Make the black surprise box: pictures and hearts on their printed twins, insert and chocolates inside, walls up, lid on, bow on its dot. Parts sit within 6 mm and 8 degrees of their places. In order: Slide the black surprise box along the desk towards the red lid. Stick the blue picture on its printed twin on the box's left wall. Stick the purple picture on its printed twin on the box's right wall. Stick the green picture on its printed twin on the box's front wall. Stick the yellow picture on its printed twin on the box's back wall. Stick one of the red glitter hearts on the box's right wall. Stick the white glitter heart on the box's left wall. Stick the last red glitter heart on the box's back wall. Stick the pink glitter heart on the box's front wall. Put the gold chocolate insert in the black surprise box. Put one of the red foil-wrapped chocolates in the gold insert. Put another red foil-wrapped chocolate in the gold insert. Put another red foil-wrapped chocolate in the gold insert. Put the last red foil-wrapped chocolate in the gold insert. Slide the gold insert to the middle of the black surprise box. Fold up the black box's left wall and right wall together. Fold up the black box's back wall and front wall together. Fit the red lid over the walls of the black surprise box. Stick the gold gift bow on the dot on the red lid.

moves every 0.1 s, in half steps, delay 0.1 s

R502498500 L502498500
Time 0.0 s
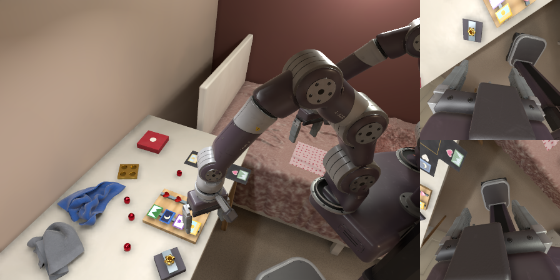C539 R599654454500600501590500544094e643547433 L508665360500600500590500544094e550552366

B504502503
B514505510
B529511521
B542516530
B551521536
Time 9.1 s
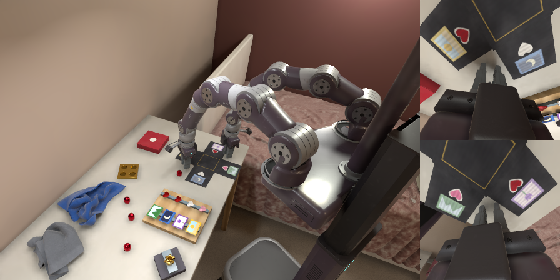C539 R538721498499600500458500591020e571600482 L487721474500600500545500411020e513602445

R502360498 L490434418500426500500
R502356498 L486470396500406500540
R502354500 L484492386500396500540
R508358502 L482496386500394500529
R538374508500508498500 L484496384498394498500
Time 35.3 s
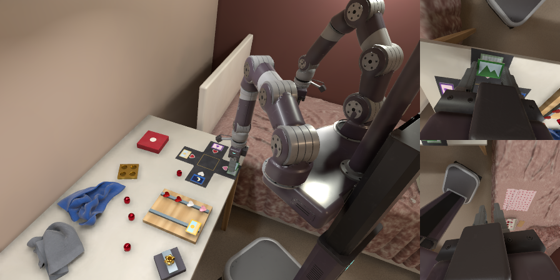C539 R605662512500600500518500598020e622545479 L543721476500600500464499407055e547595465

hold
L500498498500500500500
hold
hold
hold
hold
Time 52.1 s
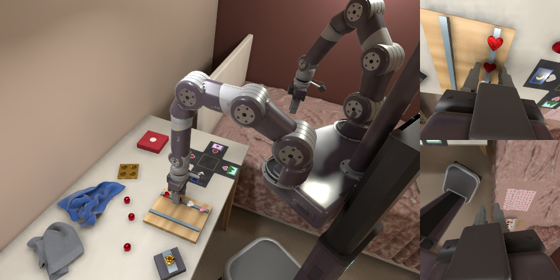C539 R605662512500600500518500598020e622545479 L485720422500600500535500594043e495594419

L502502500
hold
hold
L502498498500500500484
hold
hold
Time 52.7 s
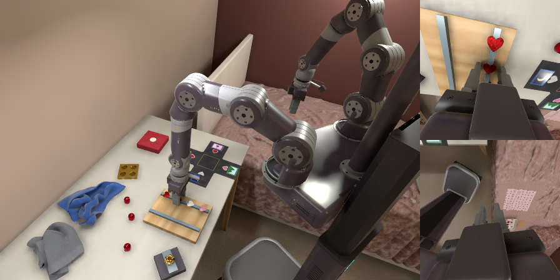C539 R605662512500600500518500598020e622545479 L485720422500600500535500594029e495594419

L502498500500500500497
hold
hold
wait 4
L502478500
L506456510500506500500
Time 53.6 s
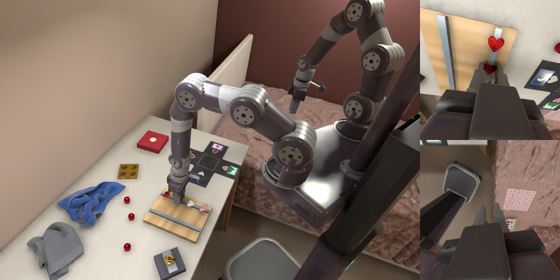C539 R605662512500600500518500598020e622545479 L485719422500600500535500594028e495593419

L522448546500526500500
L540454584500546500500
L552472612500562500500
L558490626500568500500
L560498632500572500500
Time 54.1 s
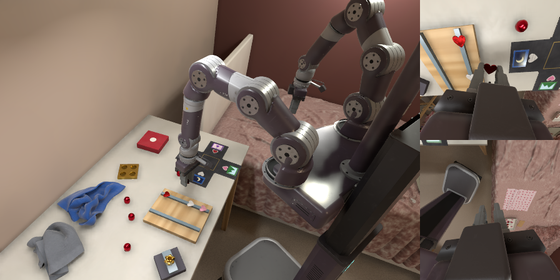C539 R605662512500600500518500598020e622545479 L494710444500600499569501572028e507585435

L560500632502572500500
L562500632502572498500
L562500630502574498500
L560500632502574498500
L560500632502572500500
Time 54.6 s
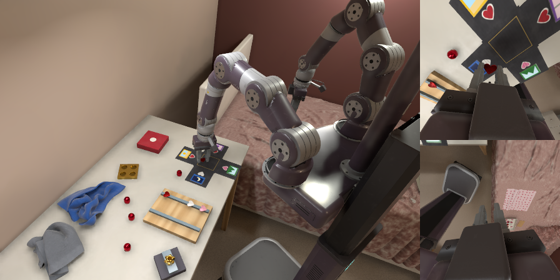C539 R605662512500600500518500598020e622545479 L509710478500600499599500515028e525590454

L560502632502572500500
L558508626502568500500
L544532594502552498500
L526554556502532498500
L512552524502516500500
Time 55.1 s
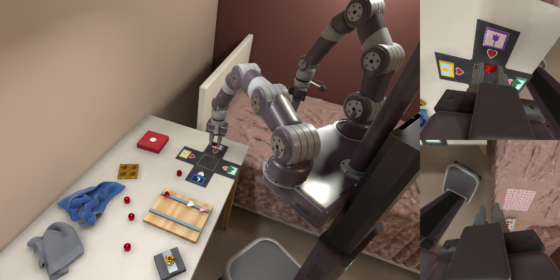C539 R605662512500600500518500598020e623545479 L522716505500600499594500466028e537606464

L504534508
L500514500
hold
hold
hold
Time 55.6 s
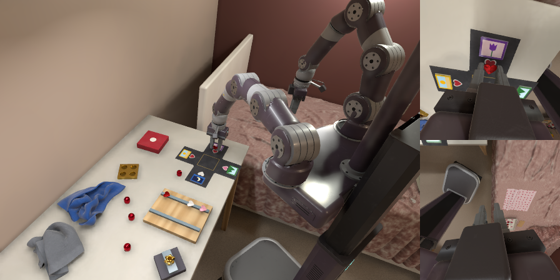C539 R605662512500600500518500598020e623545479 L522721507500600500593500463028e538610465

hold
hold
hold
L498500496
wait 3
L502516498
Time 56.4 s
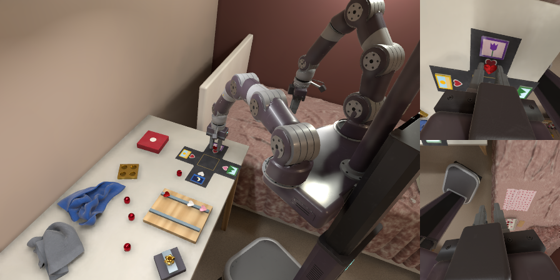C539 R605662512500600500518500598020e623545479 L522721506500600500593500463028e538611464

L502532496500498500500
L500530496
L500514498500498500505
hold
hold
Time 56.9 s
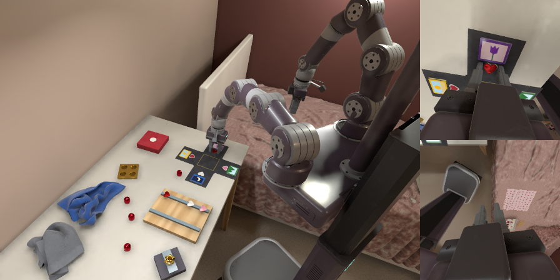C539 R605662512500600500518500598020e623545479 L522726506500600499594500465033e538616464

L500498498
hold
L500492498
L500488498502500500479
L500490498
hold
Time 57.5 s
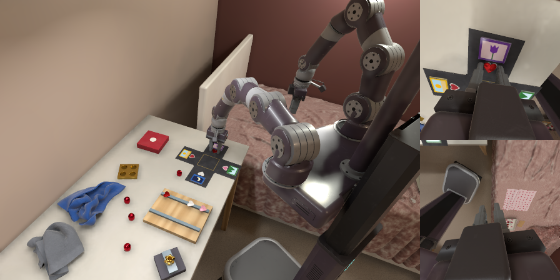C539 R605662512500600500518500598020e623545479 L522725506500600500594500465012e538614464

L500496498
L500498498
L500506498
L500512498
L500508498
hold
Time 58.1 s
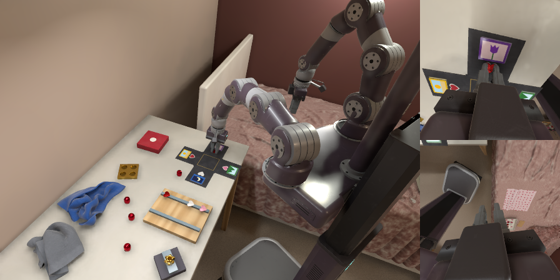C539 R605662512500600500518500598020e622545479 L522726506500600500594500465012e538616464

hold
L500484498
L500460494500498500500
L492426472500486500500
L484410440500470500500
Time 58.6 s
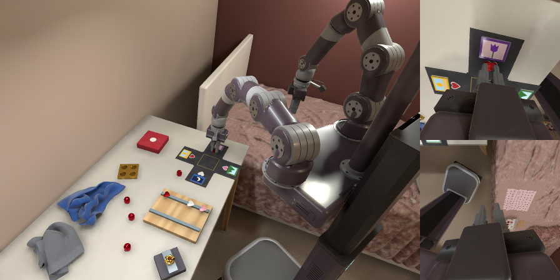C539 R605662512500600500518500598020e622545479 L522721506500600500594500466012e537607464

L474432402500452500500
L466470372498436498531
L462492358498428498500
L462496358498426500500
L462496356498426500500
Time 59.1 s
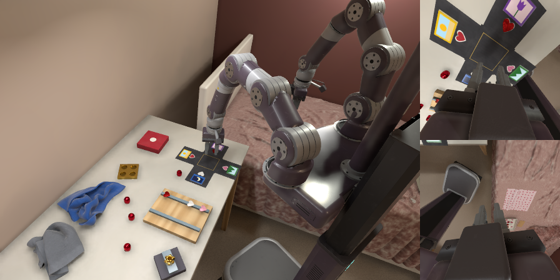C539 R605662512500600500518500598020e623545479 L514710478500600501599500515043e526587453

L462496356498426500500
Re500500498 L462496356498426500500e428480432
Re500502498 L464496358500426500500e424486426
Re500502498 L464496358500426500500e424490412
L462498362500428498500
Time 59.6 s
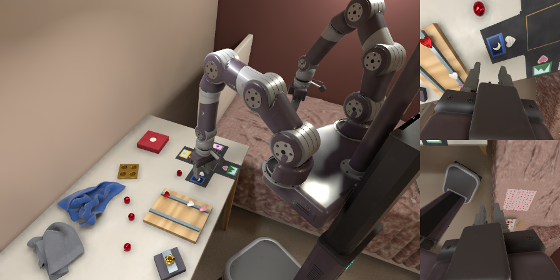C539 R605662512500600500518500598020e623545479 L504709441500600501569500572043e508583434

L468508380498438500500
L476518406498452500500
L486520444498470500500
L496520476
L500512494498496502500
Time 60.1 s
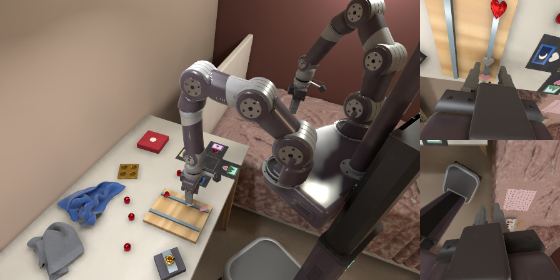C539 R605662512500600500518500598020e623545479 L497712418501600501533499594043e497586418

hold
hold
hold
hold
L502500500
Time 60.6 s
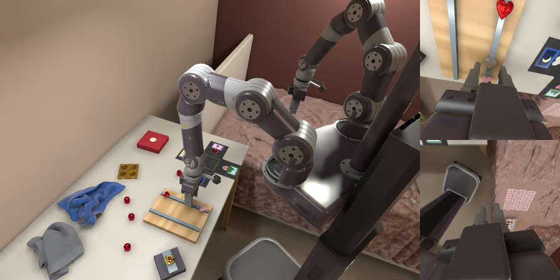C539 R605662512500600500518500598020e623545479 L497714417500600500532500595043e497587418

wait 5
L502498500
hold
hold
hold
L502506500500502500500
L504516500500504500500
